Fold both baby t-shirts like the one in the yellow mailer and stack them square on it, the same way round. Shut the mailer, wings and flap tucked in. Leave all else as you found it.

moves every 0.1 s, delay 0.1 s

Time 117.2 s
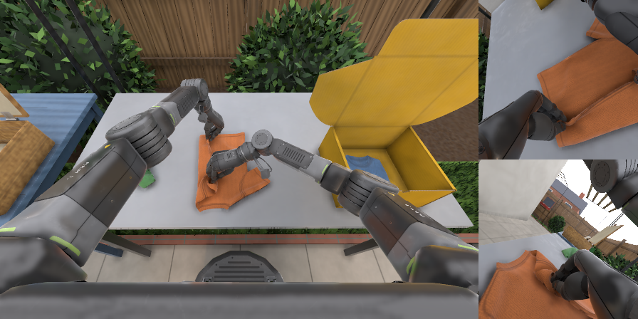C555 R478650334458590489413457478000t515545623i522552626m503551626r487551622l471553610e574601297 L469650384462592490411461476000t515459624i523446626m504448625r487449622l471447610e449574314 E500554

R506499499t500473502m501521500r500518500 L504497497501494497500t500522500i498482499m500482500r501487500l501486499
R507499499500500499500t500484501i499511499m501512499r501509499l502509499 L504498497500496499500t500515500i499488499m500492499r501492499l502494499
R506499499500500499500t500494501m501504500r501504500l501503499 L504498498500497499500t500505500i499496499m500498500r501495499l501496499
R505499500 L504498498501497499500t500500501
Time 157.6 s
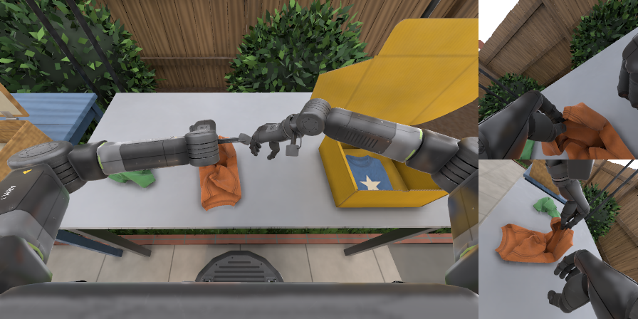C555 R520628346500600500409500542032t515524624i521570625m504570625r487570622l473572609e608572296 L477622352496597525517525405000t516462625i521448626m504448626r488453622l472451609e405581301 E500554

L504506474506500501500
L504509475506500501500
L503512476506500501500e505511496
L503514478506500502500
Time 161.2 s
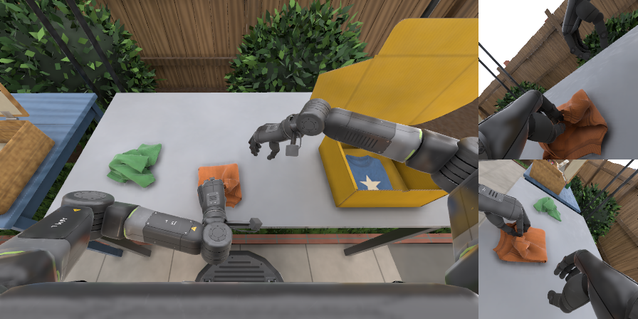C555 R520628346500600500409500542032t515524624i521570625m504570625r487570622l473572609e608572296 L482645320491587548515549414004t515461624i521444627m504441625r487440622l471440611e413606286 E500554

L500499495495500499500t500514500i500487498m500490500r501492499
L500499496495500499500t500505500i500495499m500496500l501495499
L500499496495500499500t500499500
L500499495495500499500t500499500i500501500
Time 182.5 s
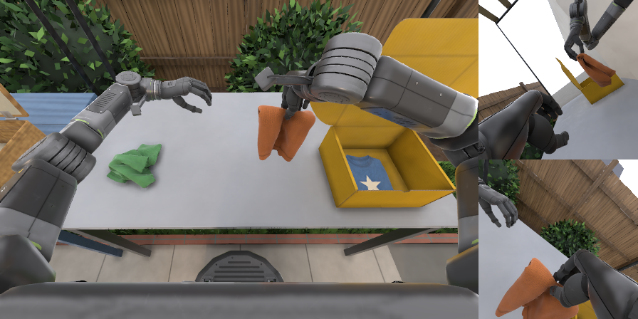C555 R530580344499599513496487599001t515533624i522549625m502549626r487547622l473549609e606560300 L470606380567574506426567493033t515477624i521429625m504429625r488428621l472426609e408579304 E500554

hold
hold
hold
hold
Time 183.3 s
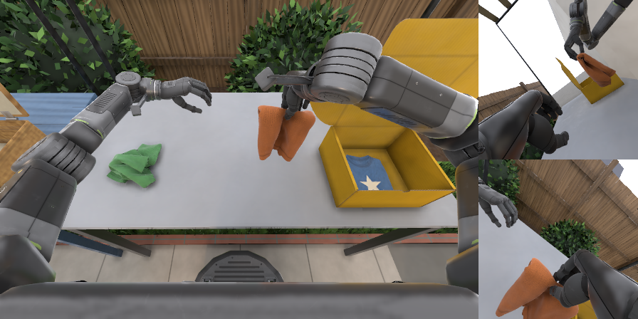C555 R530580344499599513496486599001t515533624i522549625m502549626r487547622l473549609e606560301 L470606380567574506426567493033t515477624i521429625m504429625r488428621l472426609e408579304 E500554

hold
hold
hold
hold
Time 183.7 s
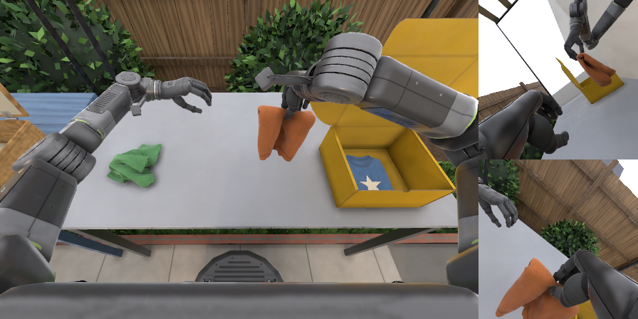C555 R530580344499599513496486599001t515533624i522549625m502549626r487547622l473549609e606560301 L470606380567574506426567493033t515477624i521429625m504429625r488428621l472426609e408579304 E500554

hold
hold
hold
hold
R497505495
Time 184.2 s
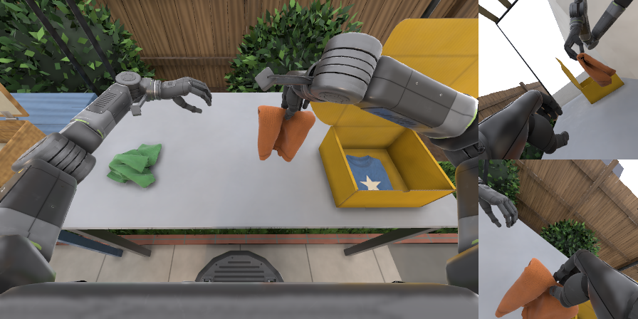C555 R530580344499599513496486599001t515533624i522549625m502549626r487547622l473549609e606560301 L470606380567574506426567493033t515477624i521429625m504429625r488428621l472426609e408579304 E500554

R493510491498499500500
R490513489497499499500
R490514489497499499500
R491515490497499500500
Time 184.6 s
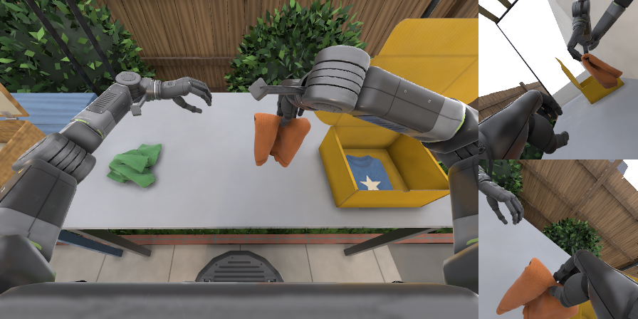C555 R527584341500599511495489599001t515533624i522549625m502549626r487547622l473549609e604562301 L470606380567574506426567493033t515477624i521429625m504429625r488428621l472426609e408579304 E500554

R492515491497499500500
R492517491497499500500
R491518492496499500500
R492518494496499500500e494506502
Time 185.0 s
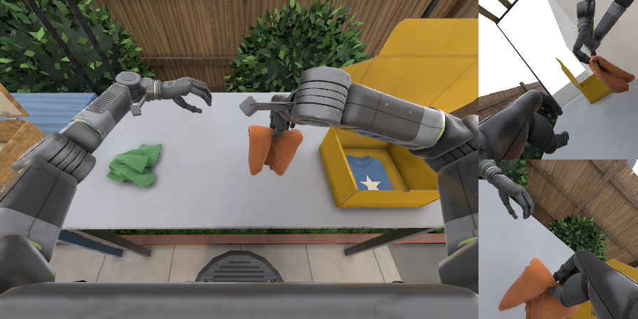C555 R524591337500600506494494600001t515533624i522549625m502549626r487547622l473549609e602566302 L470606380567574506426567493033t515477624i521429625m504429625r488428621l472426609e408579304 E500554

R493520495496499500500
R494522496496499500500
R494523497496499500500
R495524498496499500500
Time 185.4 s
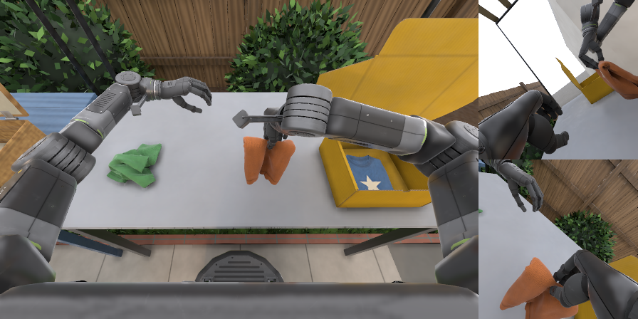C555 R521600336500600500492500600001t515533624i522549625m502549626r487547622l473549609e600570303 L470606380567574506426567493033t515477624i521429625m504429625r488428621l472426609e408579304 E500554

R495526500495499500500
R495527500494499499500
R496527501494499499500
R497526503495499500500
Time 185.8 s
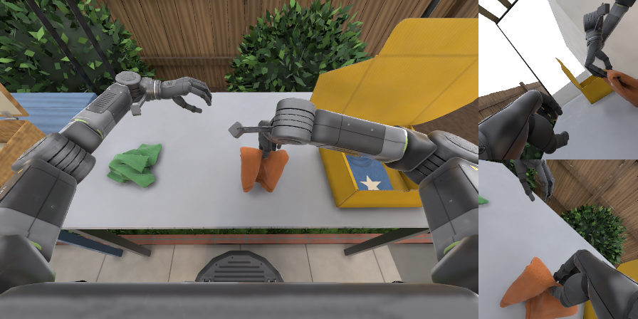C555 R518612336501600492491508599001t515533624i522549625m502549626r487547622l473549609e598575302 L470606380567574506426567493033t515477624i521429625m504429625r488428621l472426609e408579304 E500554

R498525507495500500500e497507499
R499523513495500500500
R501522519495499500500
R501521522496499500500
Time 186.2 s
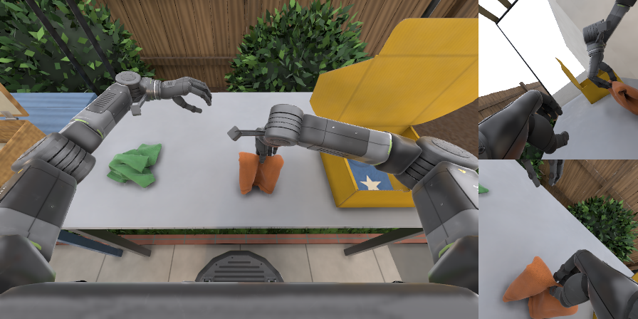C555 R518623340501599484490516598001t515532625i522549625m502549626r487547622l473549609e596579302 L470606380567574506426567493033t515477624i521429625m504429625r488428621l472426609e408579304 E500554

R501520522496499499500
R501518522496499499500
R500516521496500500500
R500515521497500500500
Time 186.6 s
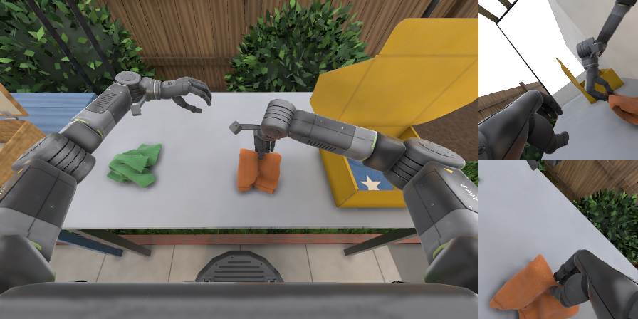C555 R518632349503597477489523597001t515532625i522549625m502548626r487547622l473549609e592581303 L470606380567574506426567493033t515477624i521429625m504429625r488428621l472426609e408579304 E500554

R500515521497500500500
R501513520497500500500
R501511520497500500500
R501510520497500500500
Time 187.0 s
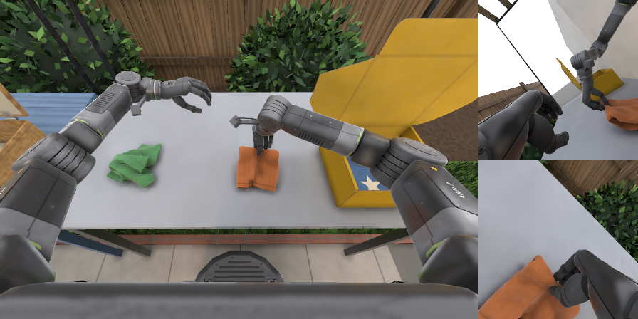C555 R518638358503596472489528595001t515532625i522549625m502548626r487547622l473549609e587582305 L470606380567574506426567493033t515477624i521429625m504429625r488428621l472426609e408579303 E500554

R500509519498500500500
R500507518498500500500e484496507
R500506518
R501506517499500499500
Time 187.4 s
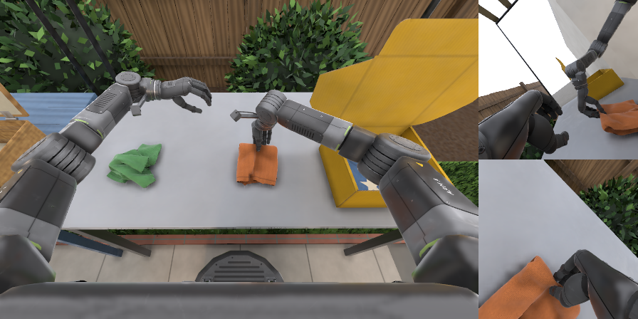C555 R518642367503595468489532594001t515532625i522549625m502548626r487547622l473549609e581582307 L470606380567574506426567493033t515477624i521429625m504429625r488428621l472426609e408579303 E500554

R501506516
R501504517499501500500
R500503516
R500501510
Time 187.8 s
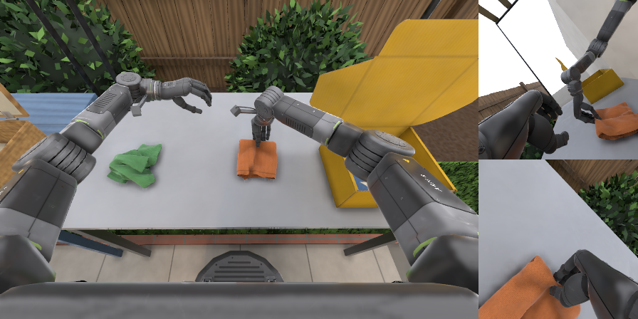C555 R518645374503594466490534593001t515532625i522549625m502548626r487547622l473549609e574581309 L470606380567574506426567493033t515477624i521429625m504429625r488428621l472426609e409579303 E500554

hold
R501499499
hold
hold
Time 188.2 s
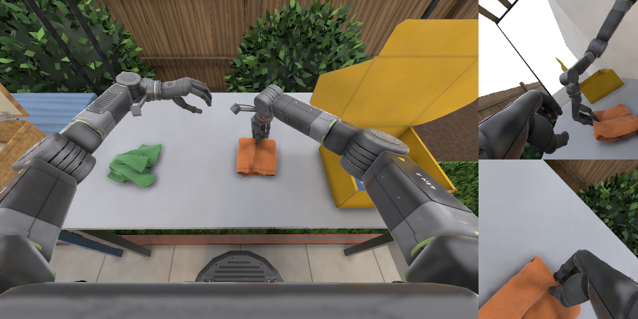C555 R518646376503594466490534594001t515532625i522549625m502548626r487547622l473549609e571581310 L470606380567574506426567493033t515477624i521429625m504429625r488428621l472426609e409579303 E500554

hold
hold
hold
R500498498
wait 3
Rr501506500l499505500
Rl497511502
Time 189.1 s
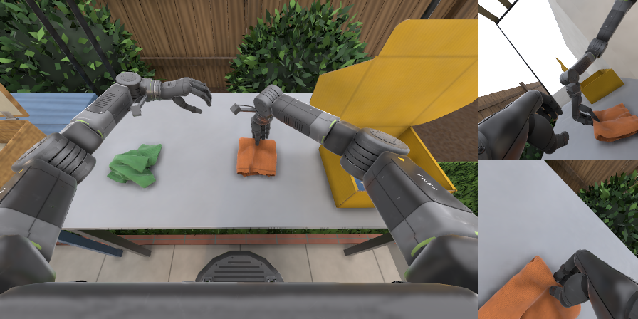C555 R518645376503594466490534594001t515532625i522549625m502548626r487547622l473549609e571581310 L470606380567574506426567493033t515477624i521429625m504429625r488428621l472426609e409579303 E500554

Rr501506500l497511503
Rr501506500l498512502
Rr501506500l499512501
Rr501506500l499513500
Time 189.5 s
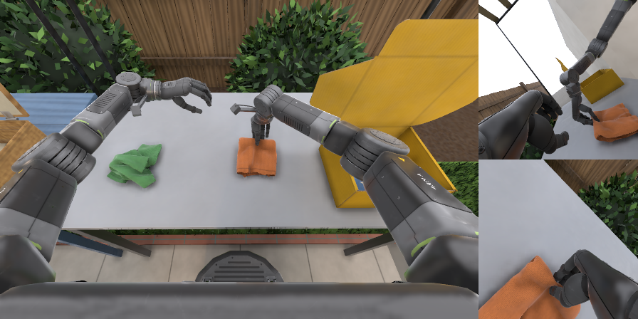C555 R518645376503594466490534594001t515532625i522549625m502548626r488553621l470561612e571581310 L470606380567574506426567493033t515477624i521429625m504429625r488428621l472426609e409579303 E500554

Rr500507500l500513500
Rr500508501l501513499
Rr500509501l501513498
Rr500509501l502511497
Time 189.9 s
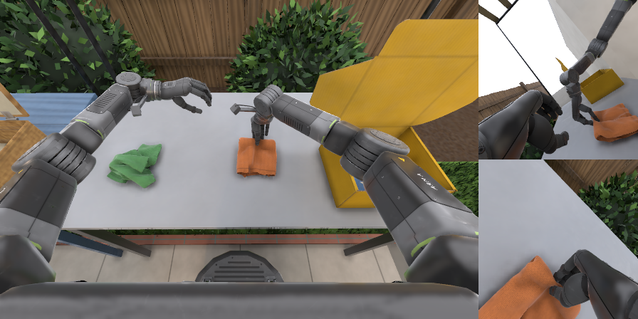C555 R518645376503594466490534594001t515532625i522549625m502548626r488561621l469578612e571581310 L470606380567574506426567493033t515477624i521429625m504429625r488428621l472426609e409579303 E500554

Rr500509500l503509497
Rr500509500l502508497
R501498499499500500500r500509500
R501494499496499499500r500510500l499507498
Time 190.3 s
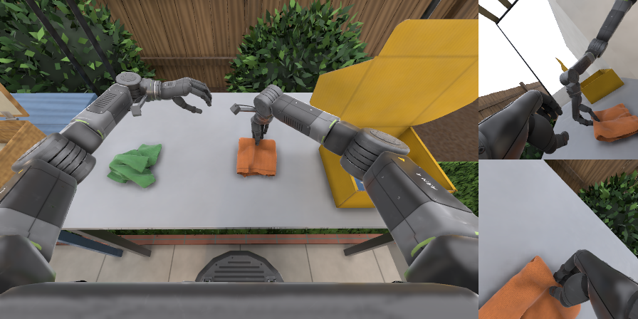C555 R518645376503594466490534594001t515532625i522549625m502548626r488573622l473588610e571581310 L470606380567574506426567493033t515477624i521429625m504429625r488428621l472426609e409579303 E500554

R501489498494499499500r500510500
R500486497492499499500r499509499
R500485495491499499500
R500483494490498499500
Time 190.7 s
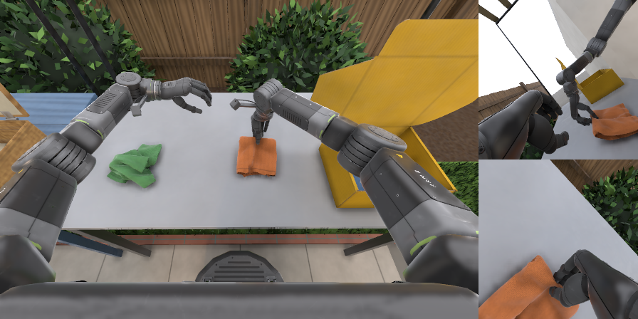C555 R518643375505592460490540591001t515532625i522549625m502548625r488583622l472594607e569579312 L470606380567574506426567493033t515477624i521429625m504429625r488428621l472426609e409579303 E500554

R501483494489498499500r500501500
R500482493489499499500
R500482492489499498500
R499483491491499498500
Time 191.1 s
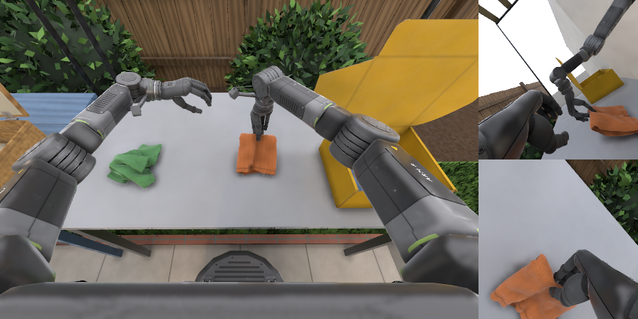C555 R518635372507584446488555583001t515532625i522549625m502548625r487588622l472595607e563574314 L470606380567574506426567493033t515477624i521429625m504429625r488428621l472426609e409579303 E500554

R499484490492500499500
R500486489492500499500
R500487489493500499500
R498489490494500499500
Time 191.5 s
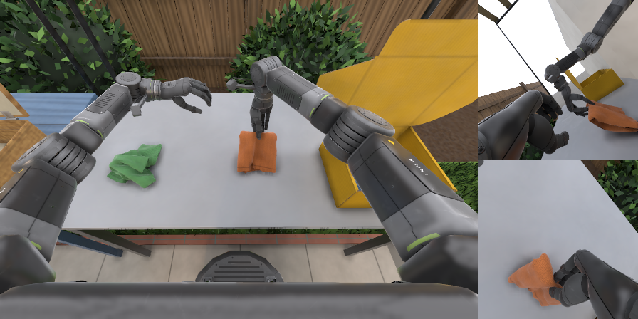C555 R517629368509576436489565575001t515532625i522548625m502547625r487588622l472595607e559571315 L470606380567574506426567493033t515477624i521429625m504429625r488428621l472426609e409579303 E500554

R499490491494500499500
R500493494
hold
hold
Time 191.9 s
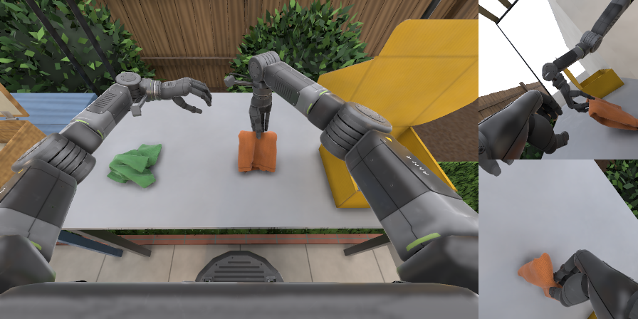C555 R517625365510571430490571570001t515532625i522548625m502547625r487588622l472595607e558569316 L470606380567574506426567493033t515477624i521429625m504429625r488428621l472426609e409579303 E500554

hold
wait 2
R500494496501500501500
R500488493503500501500
R500485491504500501500
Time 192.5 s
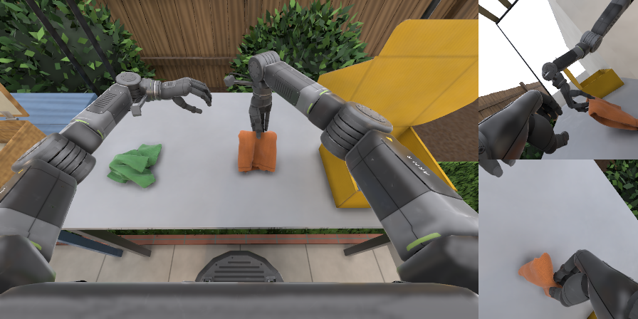C555 R516624364510571430490570570001t515532625i522548625m502547625r487588622l472595607e559569316 L470606380567574506426567493033t515477624i521429625m504429625r488428621l472426609e409579303 E500554

R500484491504500501500e517496500
R499484493504500501500
R499485494505500501500
R499486495506500501500
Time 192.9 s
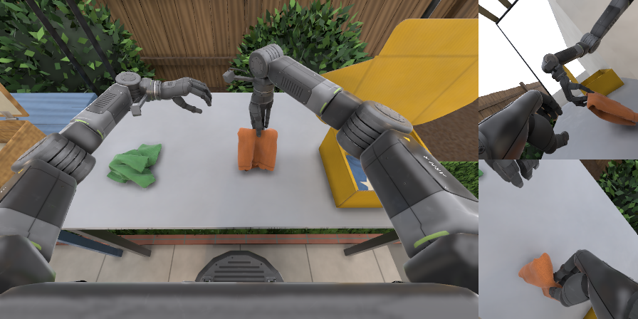C555 R516618362509576435489565575001t515532625i522548625m502547625r487588622l472595607e566568315 L470606380567574506426567493033t515477624i521429625m504429625r488428621l472426609e408579303 E500554

R499486497508500501500
R499486498509500501500
R499487498510500502500
R499488499511500502500
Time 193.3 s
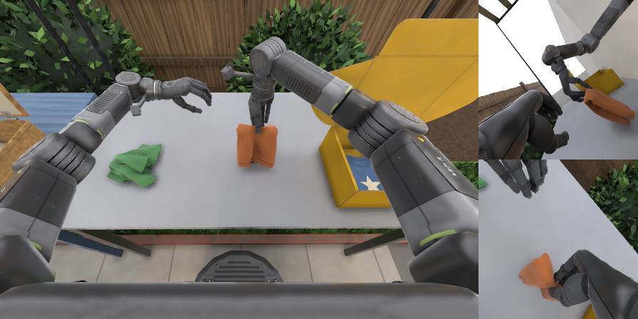C555 R515613361508582443488558581001t515532625i522548625m502547625r487588622l472595607e572567314 L470606380567574506426567493033t515477624i521429625m504429625r488428621l472426609e409579303 E500554

R499489501511500502500
R499491502511500502500
R499492502510500502500
R498494503509500501500
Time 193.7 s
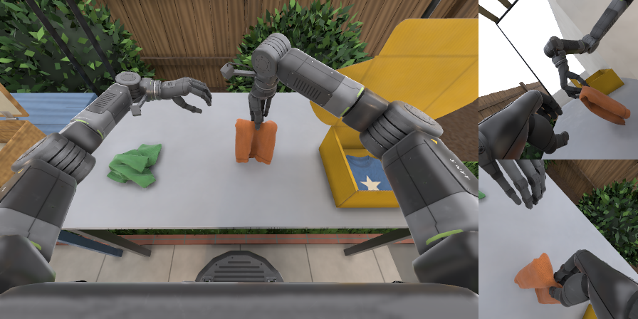C555 R514609362506591459487542590001t515532625i522549625m502548625r487588622l472595607e578567313 L470606380567574506426567493033t515477624i521429625m504429625r488428621l472426609e408579303 E500554

R499495504508500501500
R499496504508500501500
R499496504507500501500
R499497502505500501500
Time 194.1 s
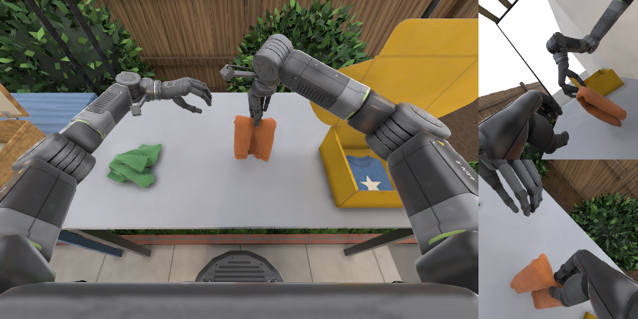C555 R513607365504595470486530594001t515532625i522549625m502548626r487588622l472595607e580567312 L470606380567574506426567493033t515477624i521429625m504429625r488428621l472426609e409579303 E500554

hold
hold
hold
hold
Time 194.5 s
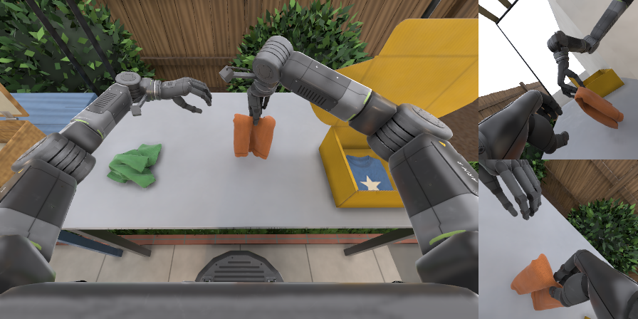C555 R513607366504597474486526596001t515532625i522549625m502548626r487588622l472595607e581568312 L470606380567574506426567493033t515477624i521429625m504429625r488428621l472426609e409579303 E500554

hold
hold
hold
hold
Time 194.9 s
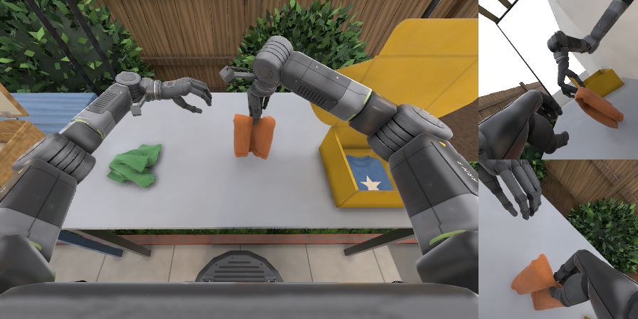C555 R513607366504597474486526596001t515532625i522549625m502548626r487588622l472595607e581568312 L470606380567574506426567493033t515477624i521429625m504429625r488428621l472426609e409579303 E500554

hold
hold
hold
hold
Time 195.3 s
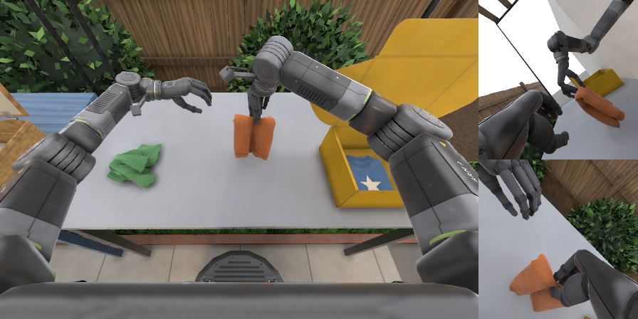C555 R513607366504597474486526596001t515532625i522549625m502548626r487588622l472595607e581568312 L470606380567574506426567493033t515477624i521429625m504429625r488428621l472426609e409579303 E500554

hold
R502493493502500500500
R504487488504501500500
R506484486505501501500e513493497
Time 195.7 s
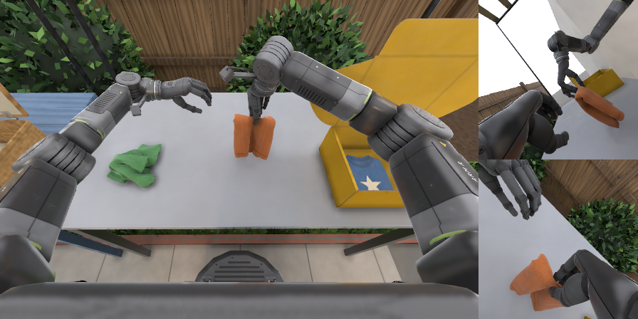C555 R513606365504597475486525596001t515532625i522549625m502548626r487588622l472595607e582568312 L470606380567574506426567493033t515477624i521429625m504429625r488428621l472426609e409579303 E500554

R506484486504501501500
R506485486504501501500
R506485486504500500500
R507484487504500500500
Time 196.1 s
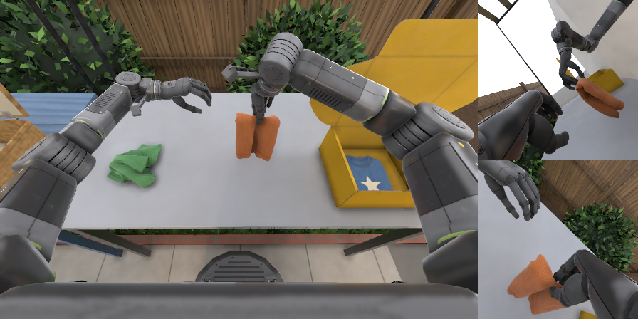C555 R515600360502598482488518598001t515532625i522549625m502548626r487588622l472595607e587565310 L470606380567574506426567493033t515477624i521429625m504429625r488428621l472426609e408579304 E500554

R508484488505501501500
R509485488505501501500
R510486488505501501500
R511486490505501501500
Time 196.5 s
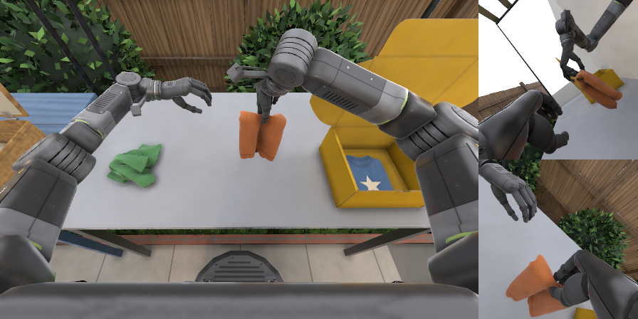C555 R518594355501599489488511599001t515532625i522549625m502548626r487588622l472595607e592564308 L470606380567574506426567493033t515477624i521429625m504429625r488428621l472426609e409579304 E500554

R512486491505501500500
R513486493504500500500
R514485495504500500500
R516485495503501500500
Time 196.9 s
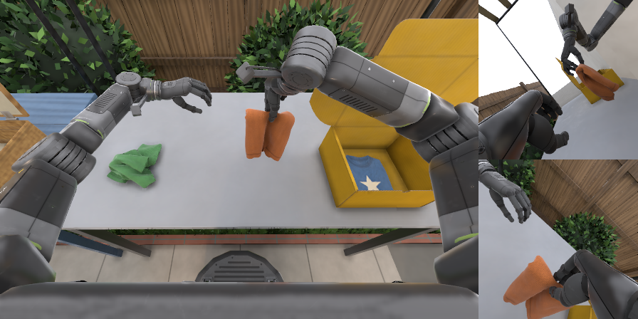C555 R523589352500600496489504599001t515533625i522549625m502548626r487588622l472595607e598562306 L470606380567574506426567493033t515477624i521429625m504429625r488428621l472426609e409579304 E500554

R517485495503501500500
R519485494503501501500
R521485494503501501500
R522485494503501500500
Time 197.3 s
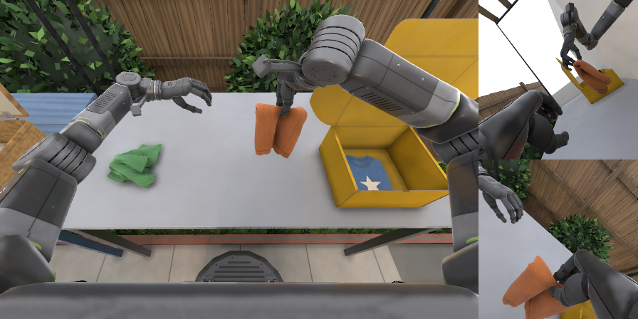C555 R530583350500600501490499600001t515533625i522549625m502548626r487588622l472595607e604560302 L470606380567574506426567493033t515477624i521429625m504429625r488428621l472426609e409579304 E500554

R523485494503501500500
R524487494504500500500e520493483
R525489494504500500500e521494481
R525491493503501500500e521496480
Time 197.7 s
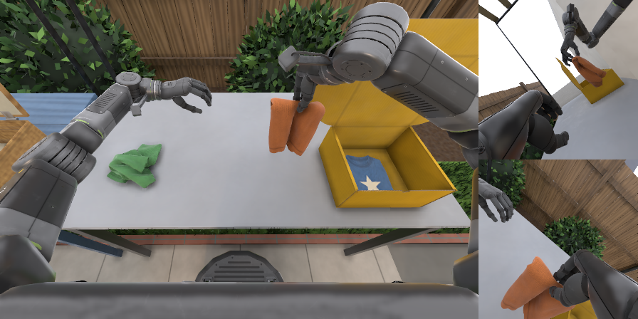C555 R538577349499600505492495600001t515533625i522549625m502548626r487588622l472595607e612558296 L470606380567574506426567493033t515477624i521429625m504429625r488428621l472426609e408579304 E500554

R525493493503501501500
R526495495503501500500
R526496495503500500500
R527496496503500500500
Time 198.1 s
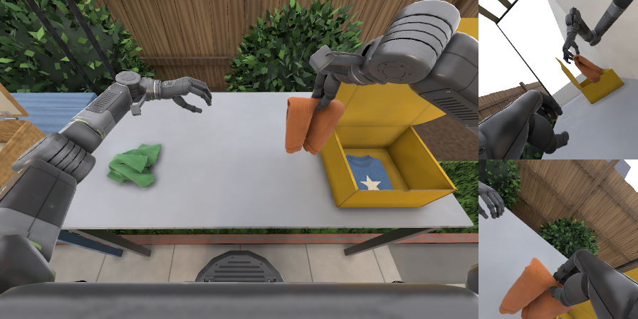C555 R550574346499599511493489599001t515533625i522549625m502549626r487588622l472595607e620556287 L470606380567574506426567493033t515477624i521429625m504429625r488428621l472426609e408579304 E500554

R528497496502500500500
R529498497502500500500
R529498498503500500500
R529497499503500500500
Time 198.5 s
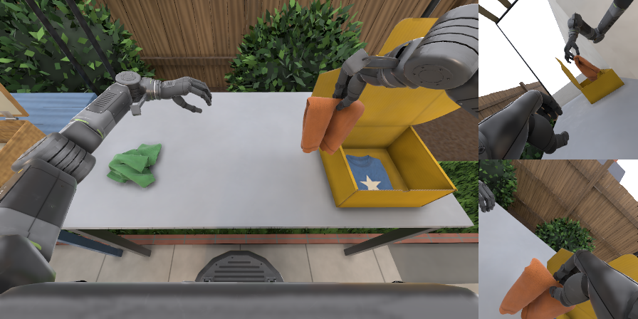C555 R562573345499599514493486599001t515533625i522550625m502549626r487588622l472595607e628556275 L470606380567574506426567493033t515477624i521429625m504429625r488428621l472426609e408579304 E500554

R529497499502500501500
R528498499502500501500
R528498498503500500500
R528498499503501500500
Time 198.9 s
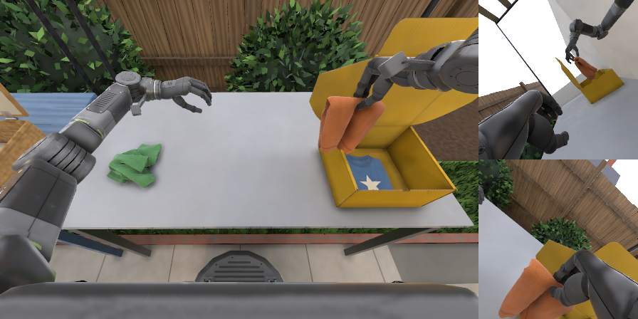C555 R574573346498598518493482598001t515533625i522550625m502549626r487588622l472595607e633554263 L470606380567574506426567493033t515477624i521429625m504429625r488428621l472426609e408579304 E500554

R528499499503501500500
R528500499503500500500
R529500499504500500500
R531500499504500500500
